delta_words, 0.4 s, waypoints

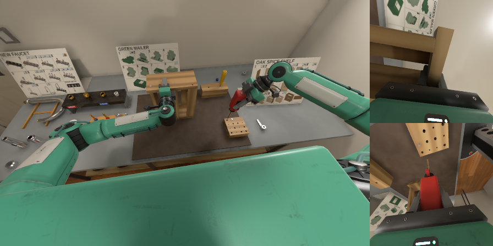R 249 472 406, -53 85 -2, 2 -1 -100, 42. L -102 426 503, -13 0 99, 0 -100 0, 18. Base. Head -9 58. Camera 702, 0 85 52, 100 0 0

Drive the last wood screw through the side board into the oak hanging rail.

R down 2 near 1 close 10 L up 2 tipaway 1 close 18 B500500500
